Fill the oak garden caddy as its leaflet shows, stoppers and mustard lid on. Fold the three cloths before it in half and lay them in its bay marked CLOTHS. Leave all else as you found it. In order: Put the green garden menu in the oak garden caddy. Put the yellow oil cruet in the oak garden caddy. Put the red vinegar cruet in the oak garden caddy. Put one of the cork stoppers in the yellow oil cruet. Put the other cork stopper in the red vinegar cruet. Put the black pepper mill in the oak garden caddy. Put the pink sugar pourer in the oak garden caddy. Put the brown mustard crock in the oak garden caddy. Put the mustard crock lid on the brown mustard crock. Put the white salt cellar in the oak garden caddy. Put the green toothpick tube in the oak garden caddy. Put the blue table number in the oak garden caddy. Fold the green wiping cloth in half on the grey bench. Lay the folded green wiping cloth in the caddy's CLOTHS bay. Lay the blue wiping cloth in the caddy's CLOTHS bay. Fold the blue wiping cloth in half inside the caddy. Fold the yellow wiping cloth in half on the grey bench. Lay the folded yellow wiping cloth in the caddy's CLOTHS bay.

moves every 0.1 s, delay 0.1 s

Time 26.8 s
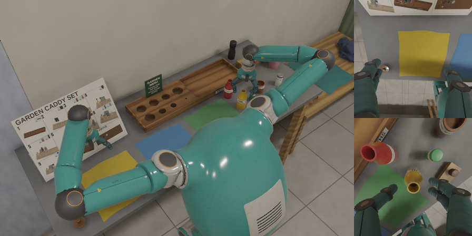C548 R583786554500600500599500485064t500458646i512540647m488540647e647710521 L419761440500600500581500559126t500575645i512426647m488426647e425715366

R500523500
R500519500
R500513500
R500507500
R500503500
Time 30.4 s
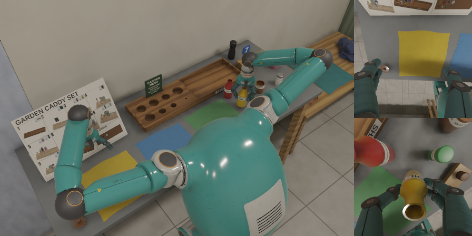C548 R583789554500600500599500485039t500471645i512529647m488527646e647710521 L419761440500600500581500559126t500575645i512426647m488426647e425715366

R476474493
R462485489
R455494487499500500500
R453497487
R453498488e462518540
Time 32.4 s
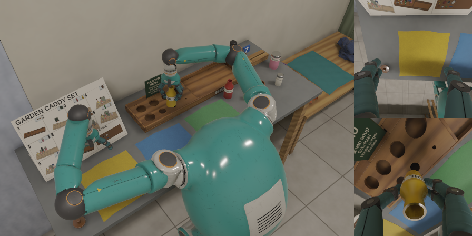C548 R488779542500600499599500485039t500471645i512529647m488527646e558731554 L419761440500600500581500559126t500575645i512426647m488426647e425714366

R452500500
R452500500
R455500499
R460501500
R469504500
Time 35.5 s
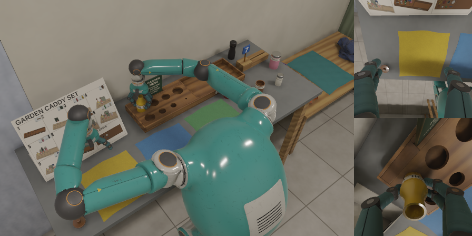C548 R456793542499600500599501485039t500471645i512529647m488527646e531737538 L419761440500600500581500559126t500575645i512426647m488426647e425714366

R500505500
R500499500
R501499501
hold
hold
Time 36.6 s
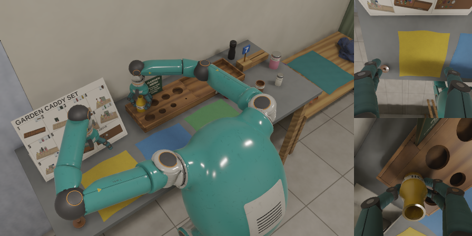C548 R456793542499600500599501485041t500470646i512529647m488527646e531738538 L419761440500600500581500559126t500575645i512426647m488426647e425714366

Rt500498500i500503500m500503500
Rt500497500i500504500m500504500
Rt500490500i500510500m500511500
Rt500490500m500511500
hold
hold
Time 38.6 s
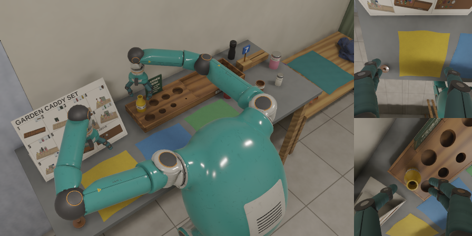C548 R459773542499600500599501485065t500458646i512540647m488540646e535727541 L419761440500600500581500559126t500575645i512426647m488426647e425714366

R545492504500501499500
R547496504
R547497505
R547498506
R547498508
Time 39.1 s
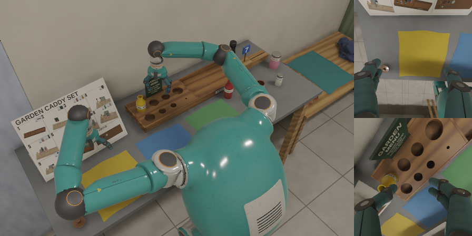C548 R484769544500600500599501484065t500458646i512540647m488540646e559726554 L419761440500600500581500559126t500575645i512426647m488426647e425714366

R546498510
R546499512
R546500514
R545500515
R544500516
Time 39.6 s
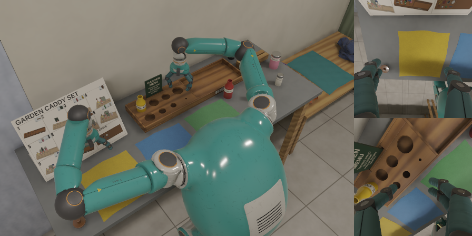C548 R509769551500600500599501484065t500458646i512540647m488540646e584726558 L419761440500600500581500559126t500575645i512426647m488426647e425714366

R544500517
R544500517
R544501517
R544501517
R544501517
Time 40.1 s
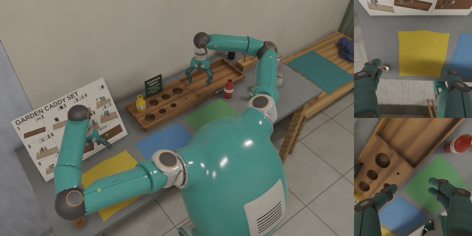C548 R533769560500600500599500484065t500458646i512540647m488540646e608725554 L419761440500600500581500559126t500575645i512426647m488426647e425714366

R544501517e539491483
R544501517e537490481
R543500517e533489480
R542501517
R537500515
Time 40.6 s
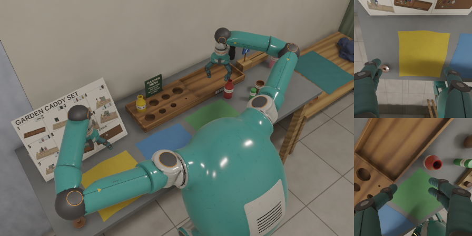C548 R556769569499600500599500484065t500458646i512540647m488540646e628720544 L419761440500600500581500559126t500575645i512426647m488426647e426714366

R530501511500500499500
R520500508
R513500505
R506500502
R502500501
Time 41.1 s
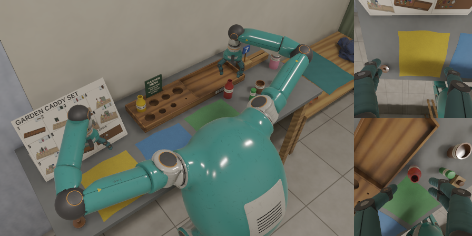C548 R568770573500600500599500484065t500458646i512540647m488540646e634718539 L419761440500600500581500559126t500575645i512426647m488426647e425714366

hold
hold
R500503500
R500507499
R500514499
R500521499
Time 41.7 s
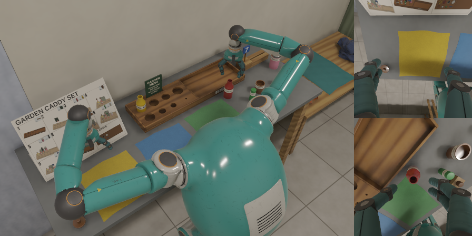C548 R569772573500600500599500484065t500458646i512540647m488540646e634718539 L419761440500600500581500559126t500575645i512426647m488426647e425714366

R500526499500499500500
R500530499
R500531499
R500530500
R500527500
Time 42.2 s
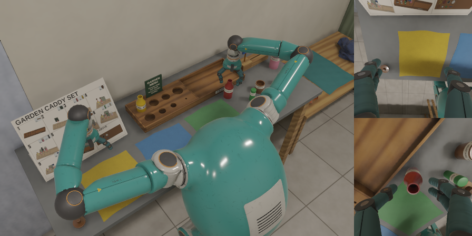C548 R569787573501600500599499485065t500458646i512540647m488540646e634721540 L419761440500600500581500559126t500575645i512426647m488426647e425714366

R500523500
R500516499
R500510500
R500505500
hold
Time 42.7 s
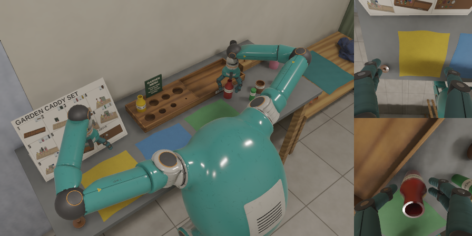C548 R569796573501600500599499485065t500458646i512540647m488540646e634723541 L419761440500600500581500559126t500575645i512426647m488426647e425714366

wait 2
Rt500505500i500495500m500495500
hold
Rt500505500i500495500m500495500
Rt500505500i500495500m500495500
Rt500505500i500495500m500495500
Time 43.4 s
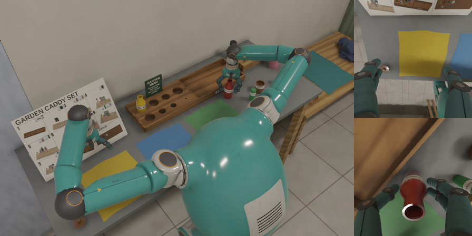C548 R569796573500600500599500485055t500464646i512535647m488535646e634723541 L419761440500600500581500559126t500575645i512426647m488426647e425714366

Rt500505500i500495500m500495500
Rt500505500i500495500m500495500
Rt500505500i500495500m500495500
Rt500505500i500495500m500495500
Rt500500499i500499500m500495500
Rt500502500i500498500m500499500
Rt500509498i500494498m500495499
Rt500516496i500489497m500491498
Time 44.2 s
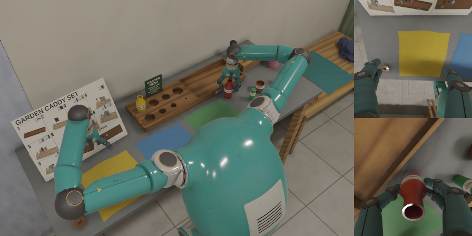C548 R568796573500600500599500485041t500470646i512529647m488528647e634723541 L419761440500600500581500559126t500575645i512426647m488426647e425714366

Rt500520494i500486496m500487496
hold
Ri500485496m500487496
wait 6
R500497500
R500493500
R500485500
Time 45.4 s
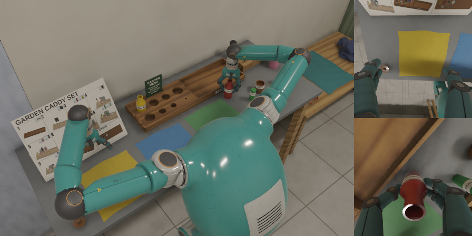C548 R569795573500600500599500485039t500471645i512529647m488527646e634723541 L419761440500600500581500559126t500575645i512426647m488426647e425714366

R500479500
R498471500
R493467498
R481473493
R468482488500500500500
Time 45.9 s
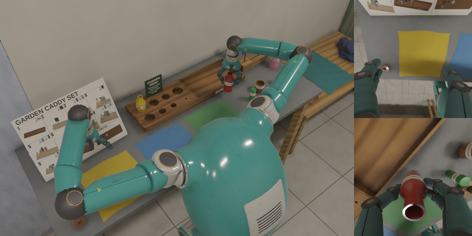C548 R565781572500600500599500485039t500471645i512529647m488527646e633721541 L419761440500600500581500559126t500575645i512426647m488426647e425714366

R459490485e473507520
R457496484
R457498484500500501500
R457499484
R457499484
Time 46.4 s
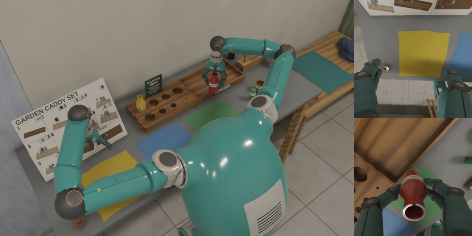C548 R542779564500600500599500485039t500471645i512529647m488527646e616726552 L419761440500600500581500559126t500575645i512426647m488426647e425714366

R456499484
R456498484e457506513
R456498485e457504510
R456499486e457503507
R456499488500500501500
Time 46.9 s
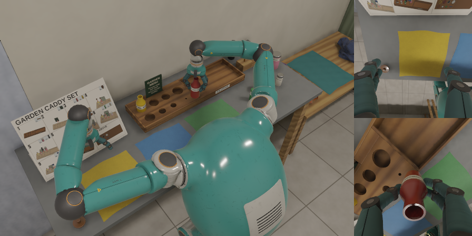C548 R519778555500600500599500485039t500471645i512528647m488527646e593730558 L419761440500600500581500559126t500575645i512426647m488426647e425714366

R455500491
R455500494
R454501496
R454501498
R454501500
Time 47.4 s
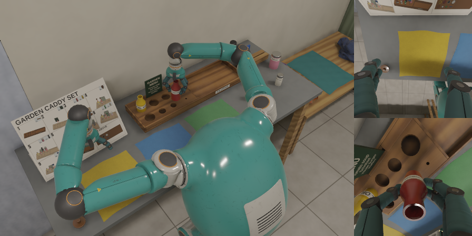C548 R494778552500600500599500485039t500471645i512528647m488527646e568732557 L419761440500600500581500559126t500575645i512426647m488426647e425714366

R455501501
R458501500
R463501500
R473506501
R482509501
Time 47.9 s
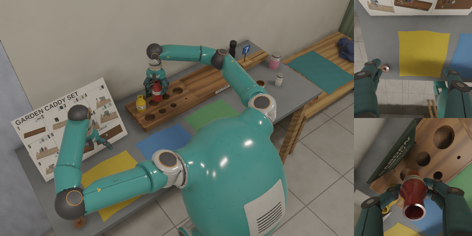C548 R473780552500600500599500485039t500471645i512528647m488527646e548732550 L419761440500600500581500559126t500575645i512426647m488426647e425714366

R492509500
R498507500
R500504500
hold
hold
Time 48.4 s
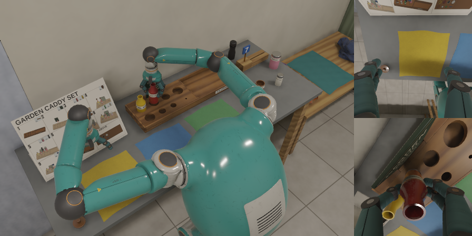C548 R471783553499600500599501485039t500471645i512528647m488527646e546734549 L419761440500600500581500559126t500575645i512426647m488426647e425714366

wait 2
R500500500
R500501500
R500503499
R500505499
R500505499
R500505500
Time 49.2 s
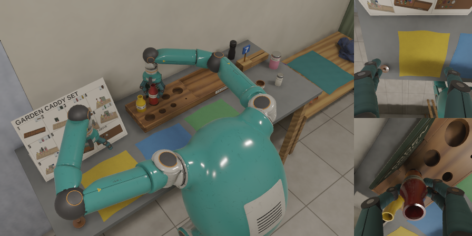C548 R471785552499600500599501485039t500471645i512528647m488527646e546735549 L419761440500600500581500559126t500575645i512426647m488426647e425714366

R500505500
R500505500
R500505500
R500505500
R500505500
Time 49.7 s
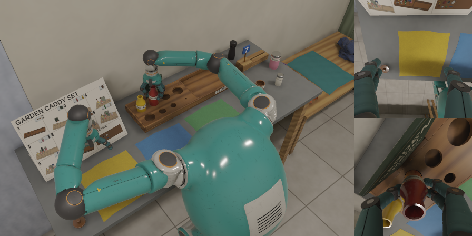C548 R471788552499600500599501485039t500471645i512528647m488527646e546736549 L419761440500600500581500559126t500575645i512426647m488426647e425714366

R500504500
R500504500
R500504500
R500505500
R500505500
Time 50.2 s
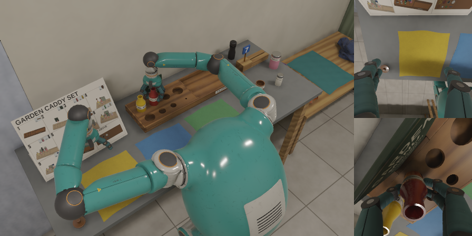C548 R471791553499600500599501485039t500471645i512528647m488527646e546738549 L419761440500600500581500559126t500575645i512426647m488426647e425714366

R501505499
R501504499
R500504500
R499504500
R500505500
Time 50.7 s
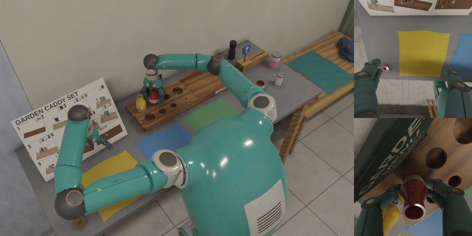C548 R471793552499600500599501485039t500471645i512528646m488527646e546739549 L419761440500600500581500559126t500575645i512426647m488426647e425714366

R501499500
hold
hold
hold
hold
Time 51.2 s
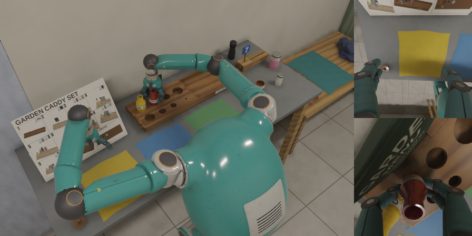C548 R471793552499600500599501485039t500471645i512528646m488527646e546739549 L419761440500600500581500559126t500575645i512426647m488426647e425714366

hold
R500500500t500511497i500491498m500492498
Rt500502500i500498500m500499500
Rt500499500i500501500m500501500
Rt500498500i500503500m500503500
Rt500497500i500504500m500504500
Rt500495500i500506500m500506500
Ri500504500
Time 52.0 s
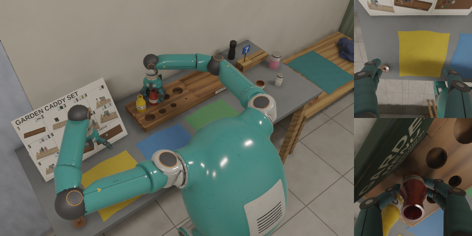C548 R471793552499600500599501485048t500467646i512532646m488531646e546739549 L419761440500600500581500559126t500575645i512426647m488426647e425714366

hold
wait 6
R500499500
R500495500
R500488501
R500480501
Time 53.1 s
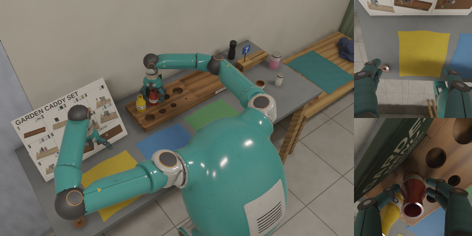C548 R471791552499600500599501485053t500464646i512535646m488534646e546738549 L419761440500600500581500559126t500575645i512426647m488426647e425714366

R500473500
R500466500
R500465500
R499467500
R500474500
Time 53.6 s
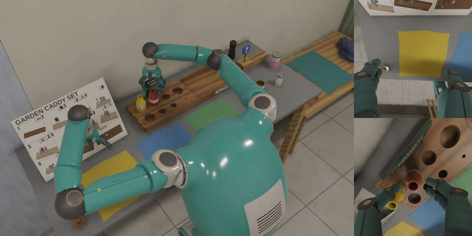C548 R471774552499600500599501485053t500464646i512535646m488534646e545729548 L419761440500600500581500559126t500575645i512426647m488426647e425714366

R500482500
R500490501
R500496500
hold
hold
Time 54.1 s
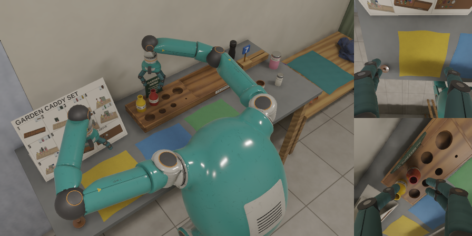C548 R471769552499600500599501485053t500464646i512535646m488534646e545726547 L419761440500600500581500559126t500575645i512426647m488426647e425714366

R504500500t500503500i500498500m500498501
R509500499t500505500i500495500m500496501
R518499498t500505500m500495500
R526499496t500502500i500499500m500499500
R536498495500500499500t500508498i500495499m500494499
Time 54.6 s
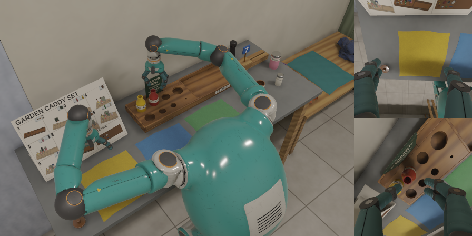C548 R478768551499600500599501485045t500468646i512531647m488530647e552726551 L419761440500600500581500559126t500575645i512426647m488426647e425714366

R542498495t500504499i500498500m500497500
R546499495t500509498i500493499m500493499
R548500494t500498501i500500501m500501501
R548500495500501499500m500502500
R548500496499502499500t500495501
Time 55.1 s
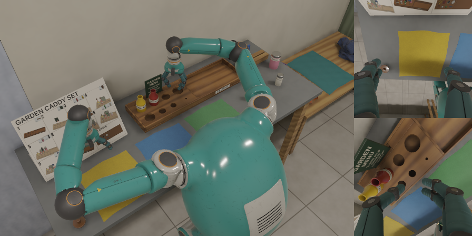C548 R503768549500600501599501484038t500472645i512528647m488527647e575727558 L419761440500600500581500559126t500575645i512426647m488426647e425714366

R548502497499505499500
R548503498499507500500i500501500
R548504498500508500500
R548504499500508499500
R548504499499507499500
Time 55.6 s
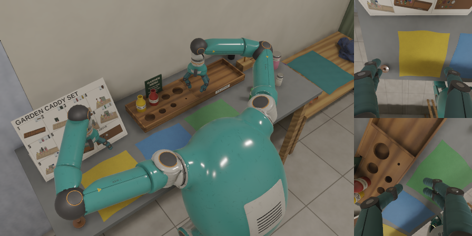C548 R529770547500600501596501472042t500470645i512529647m488529646e602726556 L419761440500600500581500559126t500575645i512426647m488426647e425714366

R548504499499507499500
R548505499500507499500
R548505499500506500500
R548505499499506500500
R548504499500507500500
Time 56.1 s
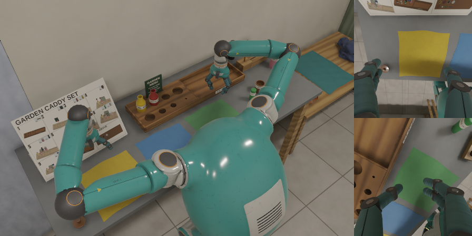C548 R555772547500600500592500461042t500470645i512529647m488529646e629720543 L419761440500600500581500559126t500575645i512426647m488426647e425714366

R548504499500507499500
R548504499500507499500
R548505499499507500500e533478449
R548505498500507500500e528481448
R547507497500507500500
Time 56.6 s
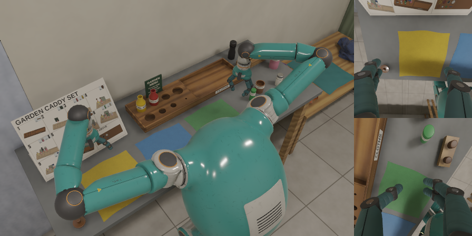C548 R581775546500600500586500449042t500470645i512529647m488529646e649708517 L419761440500600500581500559126t500575645i512426647m488426647e425714366

R546511496500507499500
R543516493500505499500
R539519490500504499500
R532519490500503500500
R524517491500502500500e504498478
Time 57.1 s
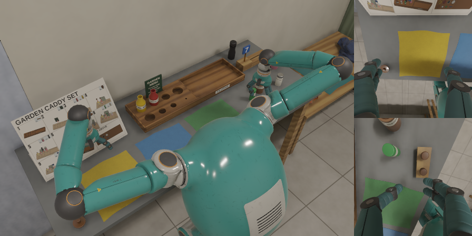C548 R602783542500600500581500441042t500470645i512529647m488529646e655701495 L419761440500600500581500559126t500575645i512426647m488426647e425714366

R515512493
R509507496
R504503499
R502501500
hold
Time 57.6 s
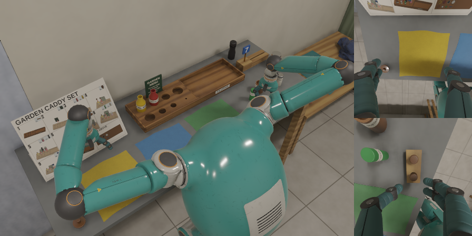C548 R607787540500600500580500440042t500470645i512529647m488529646e655701490 L419761440500600500581500559126t500575645i512426647m488426647e425714366

R500500500500501500500
hold
hold
R500502500t500503500i500497499m500497500
R500504500t500504499i500496499
R500508500t500503500i500497500
